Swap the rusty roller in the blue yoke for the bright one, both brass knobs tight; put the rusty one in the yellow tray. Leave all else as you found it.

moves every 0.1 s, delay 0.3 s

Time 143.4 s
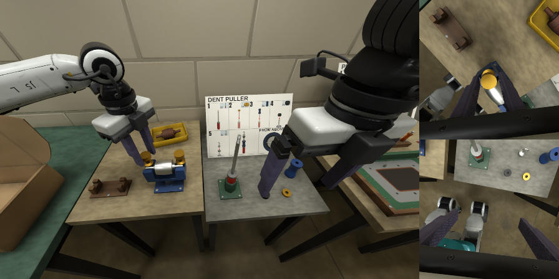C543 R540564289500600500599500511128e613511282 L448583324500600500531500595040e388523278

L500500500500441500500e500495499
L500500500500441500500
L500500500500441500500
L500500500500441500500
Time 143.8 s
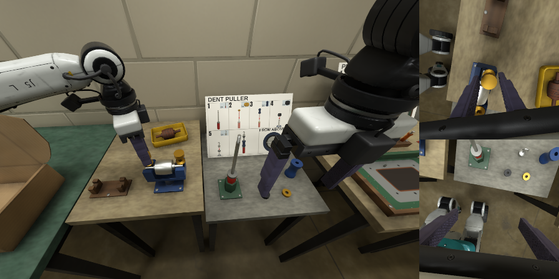C543 R540564289500600500599500511128e613511281 L448583324500600500445500584040e388521278

L500500500500441500500e500492498
L500500500500441500500
L500500500500443500500
L500500500500457500500
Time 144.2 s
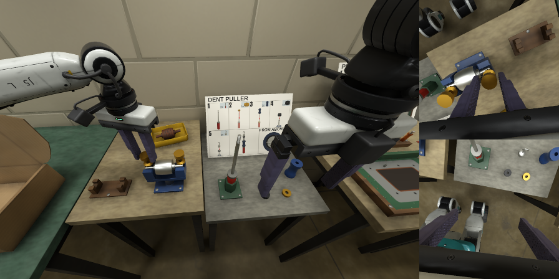C543 R540564289500600500599500511128e613511282 L448583324500600500402500521040e388519278

L500500500500472500500
L500500500500479500500
L500500500500481500500
L500500500500481500500
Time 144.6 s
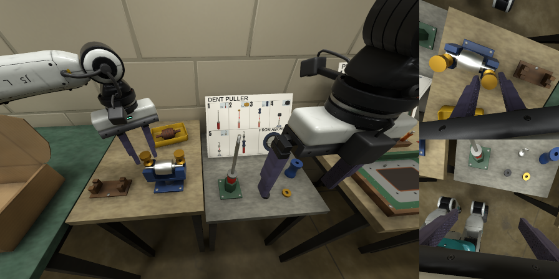C543 R540564289500600500599500511128e613511282 L448583324500600500419500441040e389517277

L500500500500478501500
L500500500500464501500
L500500500500450500500e501491498
L500500500500443500500
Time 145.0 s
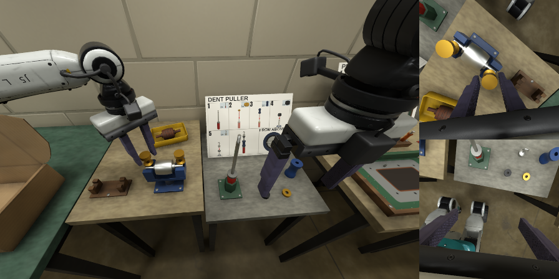C543 R540564289500600500599500511128e613511282 L448583324500600500440500420040e389516277

L500500500500445500478
L500500500500465500500
hold
hold
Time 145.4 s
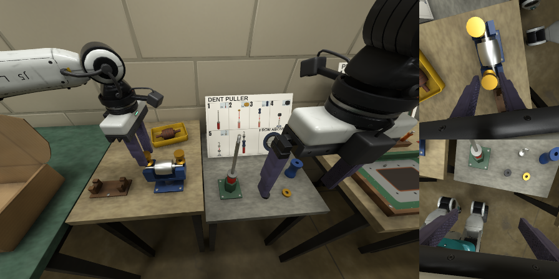C543 R540564289500600500599500511128e613511282 L448583324500600500510500401040e389513277

hold
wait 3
L500500500500524500500
L500500500500549500500
L500500500500558500500
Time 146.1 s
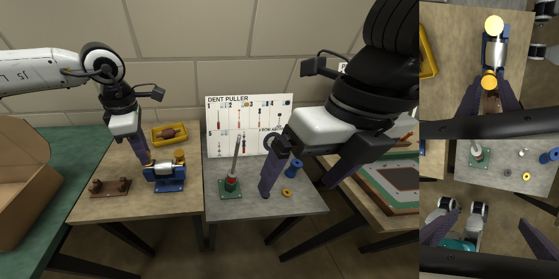C543 R540564289500600500599500511128e613511282 L448583324500600500530500405031e389512277

L500500500500558500500
L500500500500559500500
L500500501500559500500e499503500
L500500501500559500500
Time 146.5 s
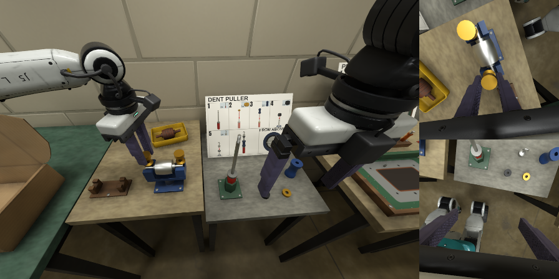C543 R540564289500600500599500511128e613511282 L448583324500600500473500404031e389515277

L500500501500559500500
L500500501500559500500
L501500501500559500500
L501500501500559500500
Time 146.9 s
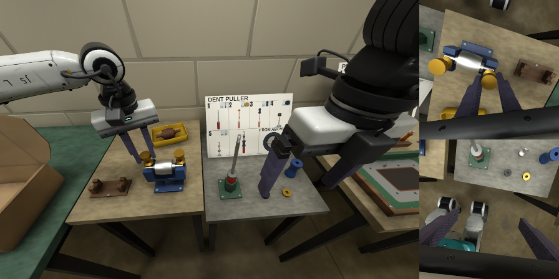C543 R540564289500600500599500511128e613511282 L448583324500600500408500460031e389517278

L501500501500560500500e501501501
L501500501500560500500
L501499501500559500500
L501499501500559500500
